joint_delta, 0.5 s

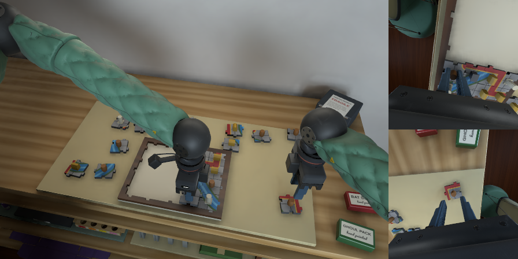R joints 124 81 -116 126 -82 92 -58, 573 -456 96, 0 0 -100, -98 -21 0, 34. L joints 109 8 -103 116 -77 72 18, 513 -195 51, 0 0 -100, 100 7 0, 16. Torso joints 502. Camera 78 -316 733, 69 18 -70, 27 -96 2

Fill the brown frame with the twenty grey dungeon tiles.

L500497496499499504501484
